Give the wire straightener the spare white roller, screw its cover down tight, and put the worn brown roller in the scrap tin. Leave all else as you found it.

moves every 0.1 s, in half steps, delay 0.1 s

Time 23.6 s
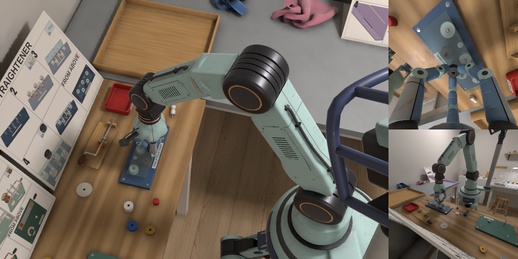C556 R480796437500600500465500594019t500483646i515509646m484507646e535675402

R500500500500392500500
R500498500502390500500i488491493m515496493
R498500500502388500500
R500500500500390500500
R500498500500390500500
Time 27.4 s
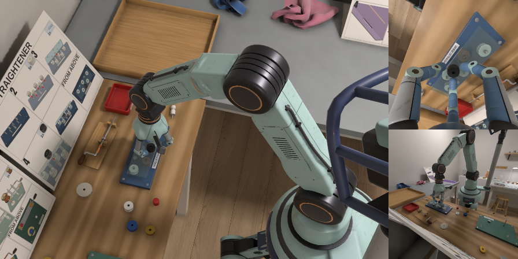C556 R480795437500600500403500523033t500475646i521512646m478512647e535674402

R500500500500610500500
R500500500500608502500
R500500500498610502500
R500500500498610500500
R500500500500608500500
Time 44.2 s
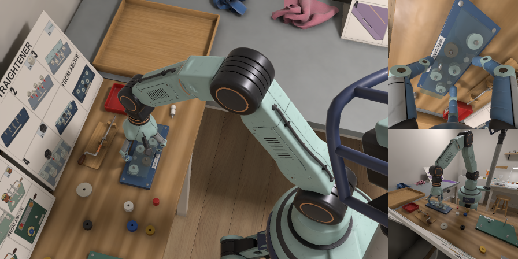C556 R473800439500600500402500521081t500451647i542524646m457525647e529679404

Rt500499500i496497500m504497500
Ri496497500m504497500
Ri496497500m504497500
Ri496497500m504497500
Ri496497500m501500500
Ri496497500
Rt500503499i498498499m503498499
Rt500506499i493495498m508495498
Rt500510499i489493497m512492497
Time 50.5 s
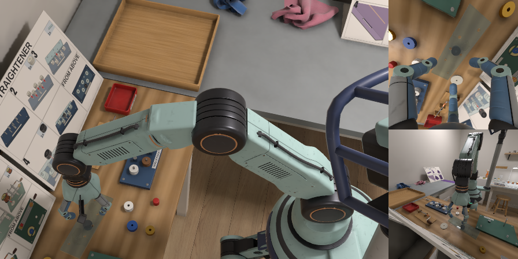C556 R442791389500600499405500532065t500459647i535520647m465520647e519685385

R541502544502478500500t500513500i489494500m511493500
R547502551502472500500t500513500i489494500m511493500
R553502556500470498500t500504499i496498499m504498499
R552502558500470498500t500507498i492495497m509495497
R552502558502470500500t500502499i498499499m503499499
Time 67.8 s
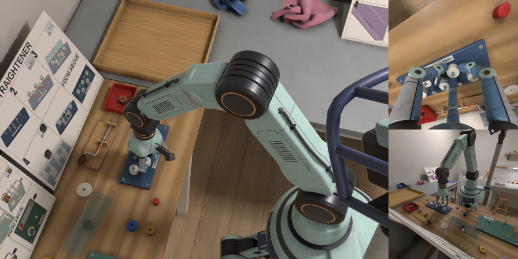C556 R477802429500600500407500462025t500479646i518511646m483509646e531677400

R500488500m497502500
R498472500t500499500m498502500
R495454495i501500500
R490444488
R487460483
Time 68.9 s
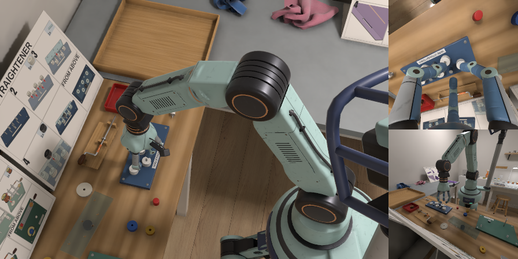C556 R474790425500600500407500462031t500477646i520512647m480512647e535673396

R490500488500506500500t500475501i521512500m479512500
R480500476500512500500t500470500i526515500m474515500
R468500466500518500500
R458500454500524500500
R451500444500528500500t500497500i504502499
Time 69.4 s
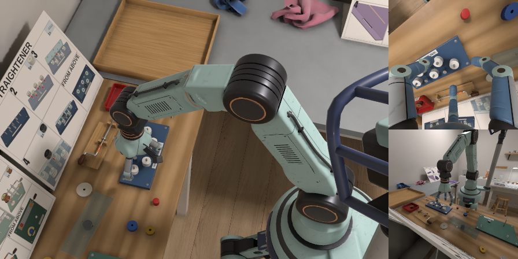C556 R469790420500600500404500471087t500447647i544526647m456525647e533674395

R448500442500530502500
R446500439500532502500
R446500439500532500500
R446500439500530500500
R446500439498530502500
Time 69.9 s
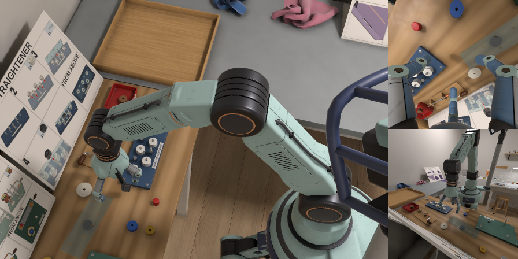C556 R455790404501600501400501499094t500444647i548528646m453528647e526679390

R446500439498532502500
R448500442500530502500
R449500444500528502500
R460510454500524502500
R471522468500518500500
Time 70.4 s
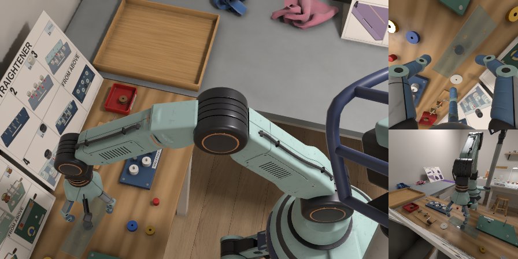C556 R441790388500600501404500528094t500444647i548528646m453528647e518686384

R483522483
R493516493498502502500
R500510500
hold
hold
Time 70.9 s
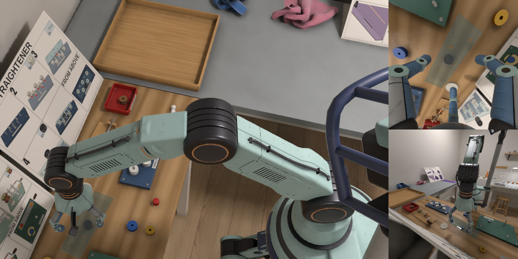C556 R437795383500600500407500536094t500444647i548528646m453528647e514691382

hold
R500512500
R500524498
R500530498
R500530500
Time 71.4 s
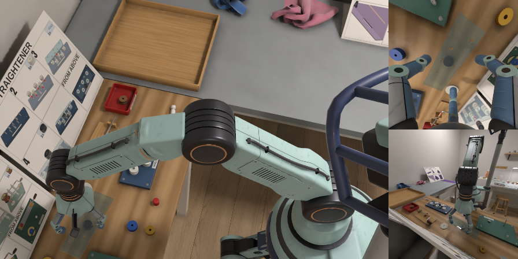C556 R437799383500600500407500536094t500444647i548528646m453528647e513691382

R500530500
R500524500
R500512500
R500504500
hold
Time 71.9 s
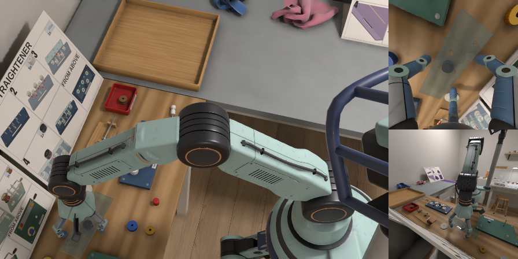C556 R437804383500600500407500536094t500444647i548528646m453528647e511694382

hold
Rt500506500i495497500m504497500
hold
Rm504497500
Rt500505500i496497500m504498500
Ri496497500m505498500
Rt500505500i496497500m505498500
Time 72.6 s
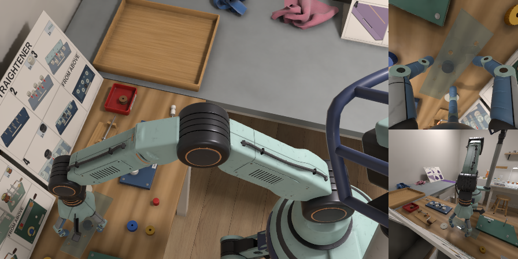C556 R437804383500600500407500536083t500450647i543525646m457525647e511694382

Rt500499500i496497500m504498500
Ri496497500m500499500
Ri496497500
Rt500502500i499499500m501499500
Rt500506499i495497499m506496499
Rt500509499i491495498m511494498
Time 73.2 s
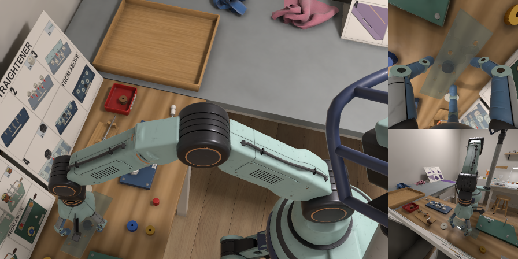C556 R437804383500600500407500536077t500451647i539523647m460523647e511694382

R500498500t500510499i489493498m512493498
R500490500t500510499m508494499
R500476500t500513498i491491498m506494499
R502454502i493491498
R507436507t500512498m505493498
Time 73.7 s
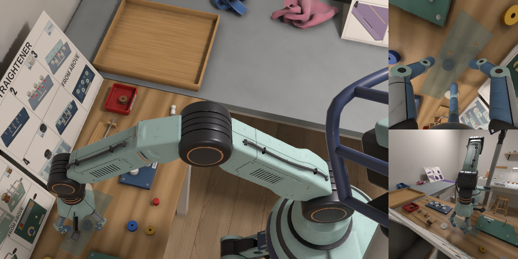C556 R437801383500600500407500536069t500452647i534522646m467521646e512693382

R522442533500498500500
R540458560500496500500i494490498
R550478580500494500500m504492499
R557492588500492500500
R561500590500492498500
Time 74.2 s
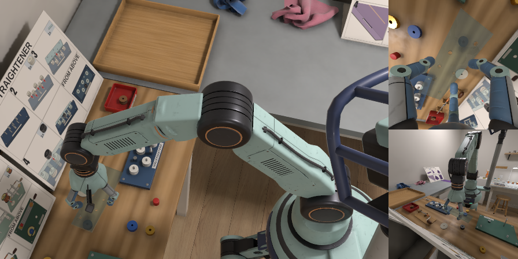C556 R446790397499600500405499532069t500452646i534521646m467521646e521683387

R560500592502492498500i495490498m503493499
R561500590502492500500
R560498592500494500500
R560500592500494498500
R557502588502492498500i495490498m502492499
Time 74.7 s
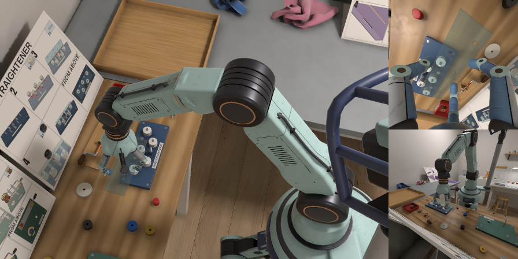C556 R462789423499600499403499526069t500452646i534521646m467520646e529677395

R551506577502492500500
R540510560
R522516535500498498500
R510520514
R501514504
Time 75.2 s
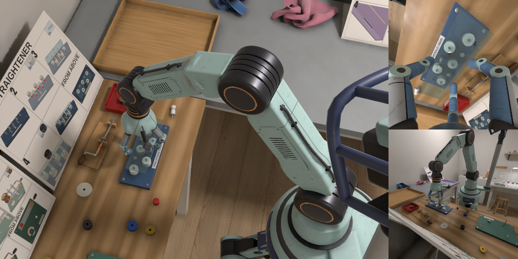C556 R473792439499600499402499521069t500451646i534521646m467520646e533676402

Rm501492499
R500498500
hold
hold
hold
R498502498502498500500
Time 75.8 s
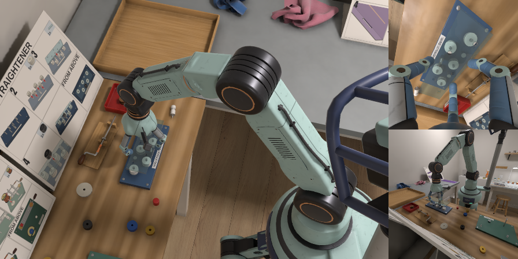C556 R473794439499600500402499521069t500451646i534521646m466519646e532677403

R498506498
R498510498502500498500
R500514498
R500514500
R500512500
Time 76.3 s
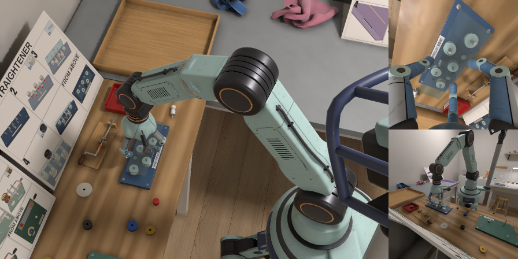C556 R472796438500600501402500520069t500451646i534521646m466519646e531678403

hold
R500502500
hold
hold
R502500500500498500500
R502502500498498500500
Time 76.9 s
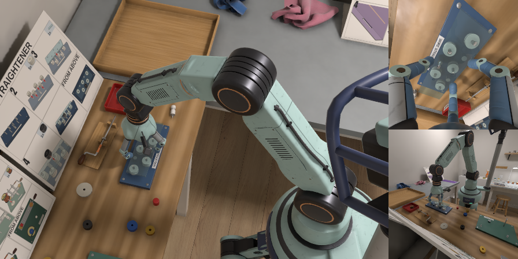C556 R472798439500600501402500520069t500451646i534521646m466519646e530678403

R500506500
R500508500
R500508500
R500508500
hold
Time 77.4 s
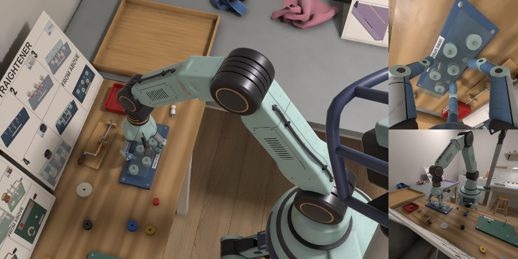C556 R473799439500600500402500519069t500451646i534521646m466519646e529679404

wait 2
Rt500510499i496494499m502495499
Rt500503500i499498500m500498500
Rt500499500i501500500m499500500
Rt500497500i503501500m497501500
R500490500t500495500i505502500m495503500
R500476498t500493500i512505500m488507500
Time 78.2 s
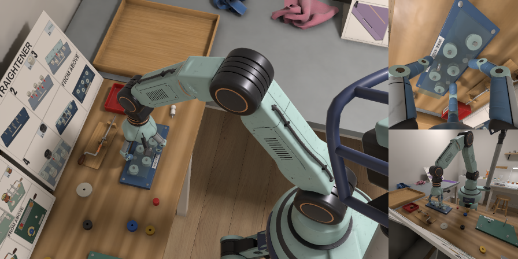C556 R473800439500600500402500519073t500449646i535522646m465520646e529680404

R498460491t500496500
R492452486t500502500i507503500m494504500
R489466482t500504500i502501500
R487484481t500504500
R492496488
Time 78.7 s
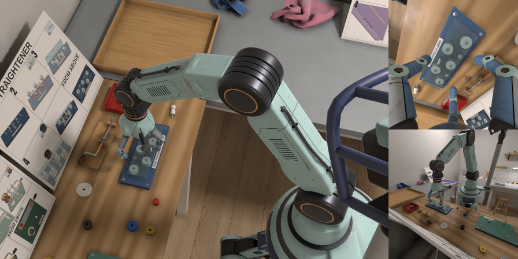C556 R471791436500600500402500519090t500446646i546526646m455526646e533676401

R497498495
hold
R500500500
R500502498500498500500t500506500i494497500m505497500
R496500491500494500500t500512500i489494500m511494500
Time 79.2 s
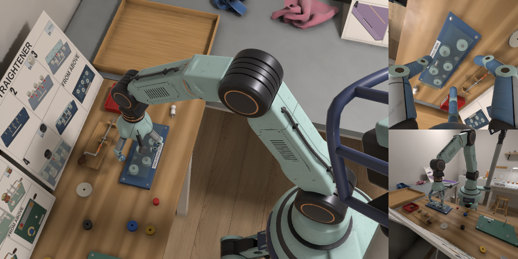C556 R470790434500600500402500519089t500448646i546526646m455526646e533676400

R489500482500486500500t500512500i489494500m510494500
R480500466500472500500t500512500i490494500m510494500
R471500450500460500500t500512500i490494500m510494500
R463500438500452500500t500512500i490494500m510494500
R460500432500448500500t500510500i490494500m510494500
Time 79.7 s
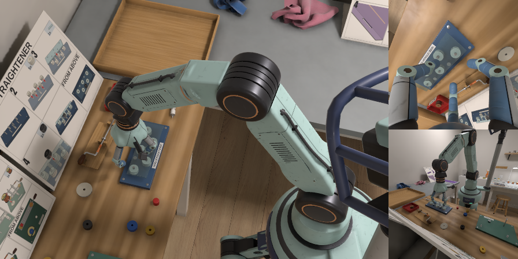C556 R466790427500600500400500499057t500465647i532519646m468519647e531676397

R460500430500446500500t500505500i496498500m504498500
R460500432500446500500t500503500i496498500m504498500
R458500431498446500500t500503499i497498499m503498499
R458500431498446500500t500506498i493496497m508495497
R460500432500446502500t500501500i499499500m502499500
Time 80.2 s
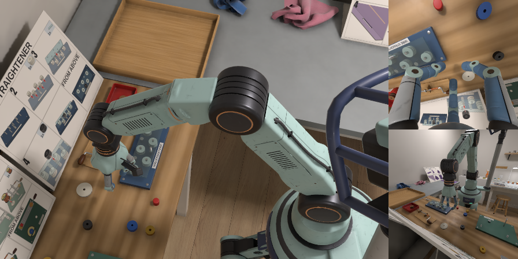C556 R454790406501600500416501445035t500476646i522513646m478513646e525680390

R460500432500446502500t500503499i496498499m504498499
R460500430500446500500t500497501i502501502m497502502
R461504434500448500500m498501501
R464516441498452500500
R470530452498462500500
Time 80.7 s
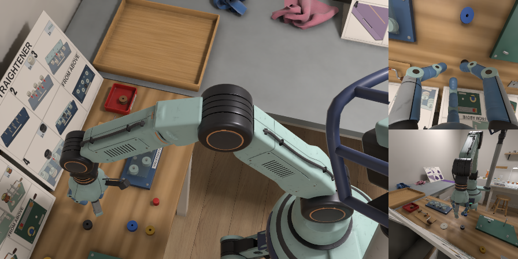C556 R444790388500600501450501414032t500476646i520512646m479512646e520684384

R483534472500478502500
R494528489500490502500
R500514498
hold
hold
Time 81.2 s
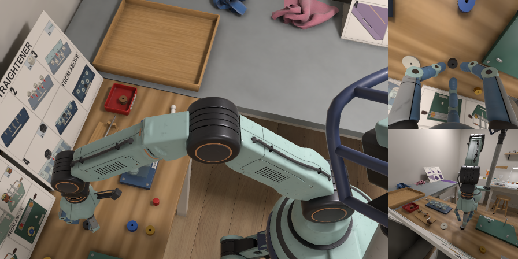C556 R440797381500600500468500405033t500475646i521512647m479512646e515689381

hold
hold
R498512502
R498524502
R500530502
R500530500
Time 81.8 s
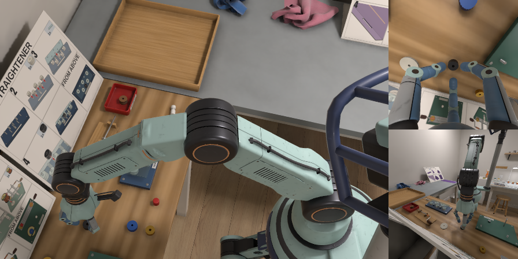C556 R440800382500600500467500405033t500475646i521512647m479512646e514690382

R500528500
R500522500
R500512500
R500504500
hold
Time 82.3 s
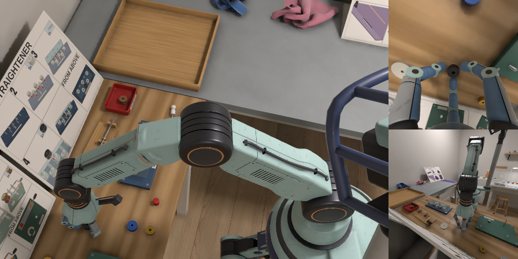C556 R440806382500600500467500405033t500475646i521512647m479512646e512693382

hold
Rt500504500i496497500m504498500
hold
Rt500504500i495497500m504498500
Rt500504500i495497500m504497500
Rt500504500i495498500m504497500
Rt500504500i495497500m504497500
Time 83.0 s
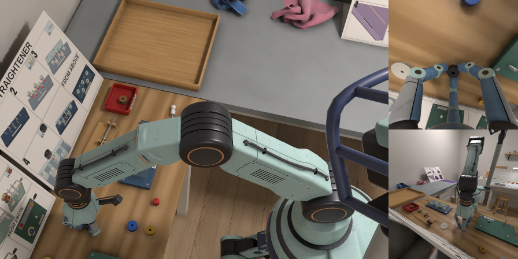C556 R440806382500600500467500405023t500480646i516509647m483510647e512693382

Rt500502499i496498498m503498498
Rt500505497i492495495m507496496
Rt500508496i488493493m511494494
Ri489494494
R500498500
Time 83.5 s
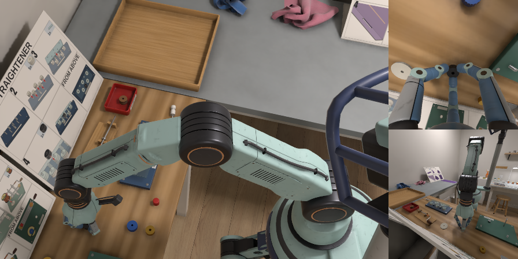C556 R440806382500600500467500405019t500481646i514508647m484509646e512693382

R500488500
R500472500
R504448503500498500500
R508432512500494500500
R524436533500482500500
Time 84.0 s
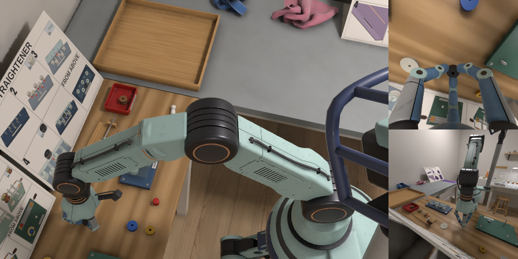C556 R440798382500600500469500405019t500482646i514508647m484509646e514690382

R543452555500470500500
R556474573500460500500
R562492585500452498500
R564500585502452498500
R564500585502452500500
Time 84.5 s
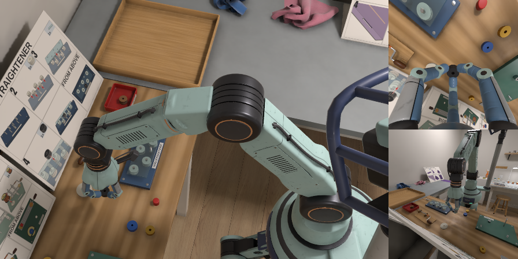C556 R454789400500600499502499400019t500482646i514508646m484509646e525679388

R565500587502450500500
R563500587502450498500
R563500587502450498500
R564500585502452498500
R561502578502456498500
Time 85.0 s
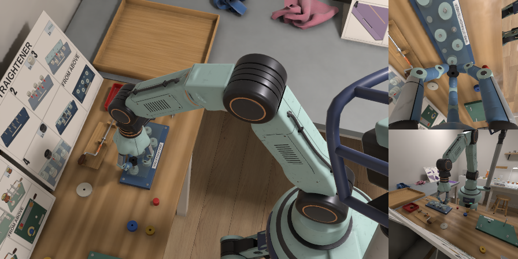C556 R473789427500600500551500414019t500482646i514508646m484509646e535673397

R552506569500460498500
R532514545500474500500
R515520519502488500500
R503514505
hold
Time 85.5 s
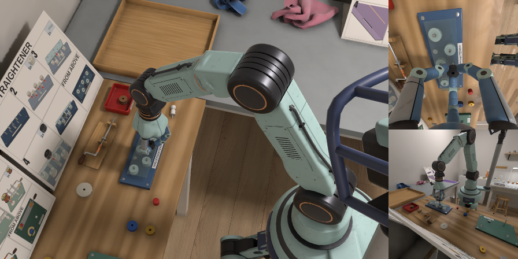C556 R480792437500600500568500426019t500482646i514508646m484509646e537673401

hold
R500500500
hold
R500504500
R500508502498500498500m511496495
R500510502
R500510500
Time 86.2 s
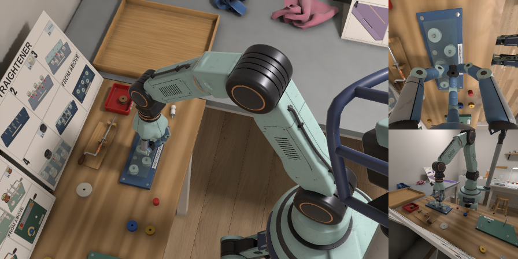C556 R480793437501600499568499426019t500482646i514508647m484509646e536674401

R500510500
R500508500
R500506500
hold
hold
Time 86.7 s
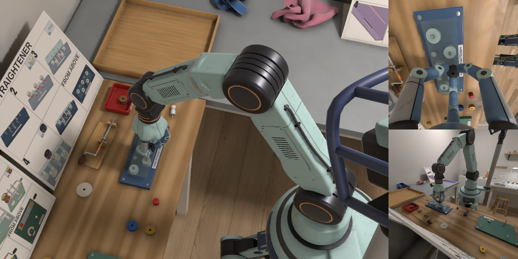C556 R480795437501600499568499426019t500482646i515508646m485509646e535675402

R500502500500546500500t500509496i488493493m513493493
R500502500500592500500i487493493
R500502500500608500500
R500502500500610500500m512492493
R500502500498610502500
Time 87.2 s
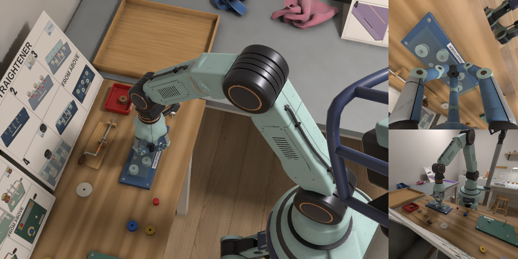C556 R480796437500600499509499400019t500482646i515507646m486510646e535675402

R500502502498610502500i486495493
R500502502500612500500
R500502500500610500500
R500502500498608500500i485495493m511491494
R500502500498610500500
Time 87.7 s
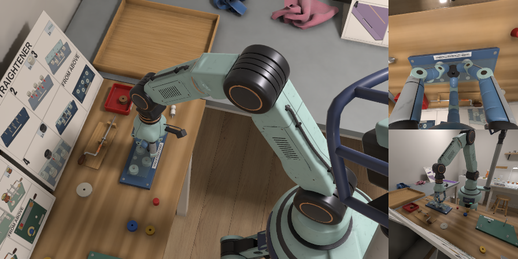C556 R480796437499600500418499443019t500482646i515507646m486510646e535674402

R500502502500610500500
R500502502500610502500
R500502502500608502500
R500502502500610500500
R500502502498610500500
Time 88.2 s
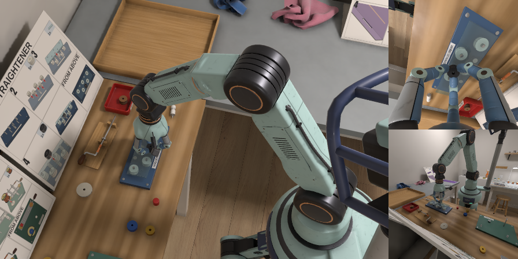C556 R480796437499600501409499541019t500482646i515508646m485509646e535674401

R502502502498610500500
R502502502500610500500
R500502500500610500500i485496493m510491494
R502502500500610502500
R502502502500612502500
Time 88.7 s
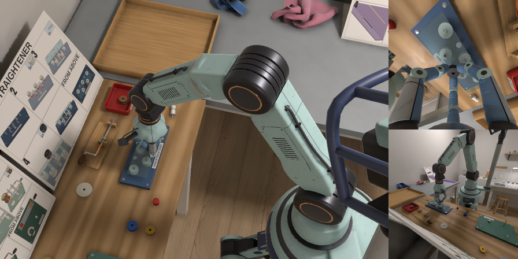C556 R480796437500600501490499599019t500482646i515508646m485509646e535674401

R502502502500610500500
R502502500498610500500
R502502500498610500500
R502502500500608500500
R500502500500608500500
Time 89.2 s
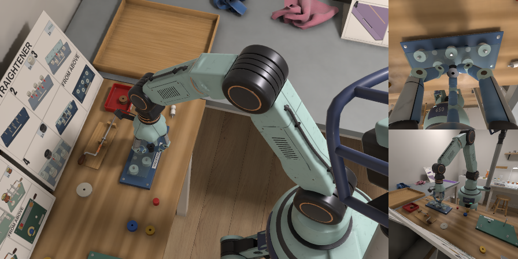C556 R480796437501600500581499559019t500482646i514508646m485508646e535675402

R500502500500610500500
R502502500500612500500
R500502500500602500500
R500502500498564500500
Rm513493494
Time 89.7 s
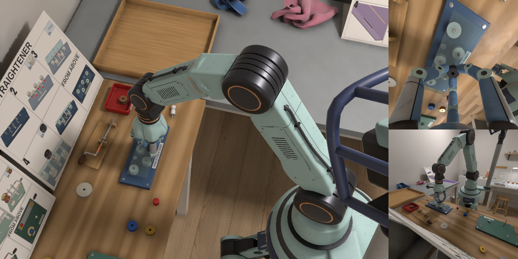C556 R480796437501600500594499467019t500482646i514508646m484508646e535675402

R500502500500504500500
hold
Ri487494493
Rt500507497i490495495m510495495
Rt500502499i497498499m503498499
R500502500500498500500t500499500i501501500m499500500
Rt500497500i503502500m497502500
R500502500500490500500t500495500i504503500m496502500
R500502500500452500500m497502500
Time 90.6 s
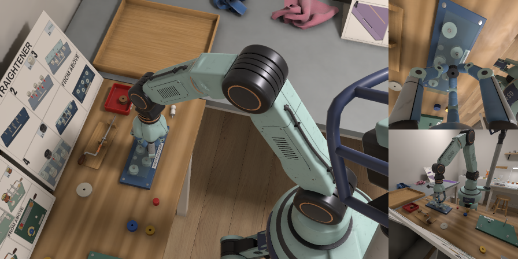C556 R480796437501600499593499462023t500480646i516509646m483509646e535675402

R500500500502412500500t500498500i504502500
R500498500502392500500m499501500
R500498500500390500500t500499500i502501500m499501500
R500500500500392500500m499501500
R500500500502392500500
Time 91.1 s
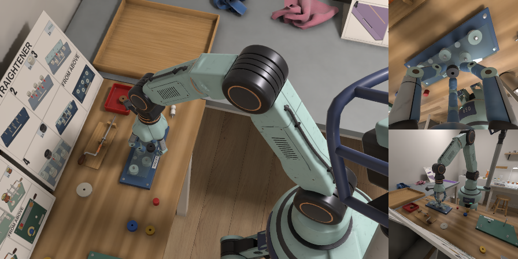C556 R480796437501600500593499537031t500476646i520512646m479511646e535675402

R500500500502390500500
R500500500500390498500
R500500500500390498500i501500500
R500500500500392500500
R500500500500392500500
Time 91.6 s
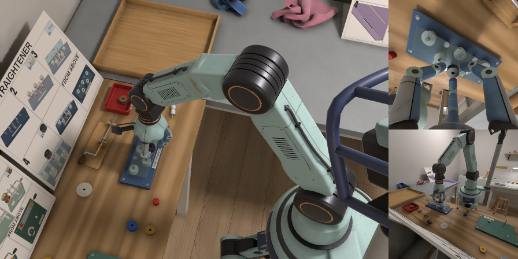C556 R480796437500600501515499599033t500475646i521512646m479512646e535675401

R500500500500390500500
R500500500500390500500
R500500500502392500500
R500500500502390500500
R500500500500390498500
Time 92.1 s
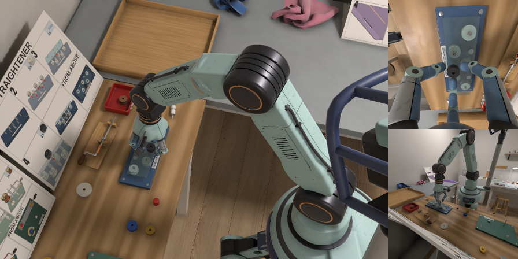C556 R480796437499600501422499563033t500475646i522512646m479512646e535674401

R500498500500390498500
R500500500500392500500
R500500500502390500500
R500500500502392500500
R500500500500390500500
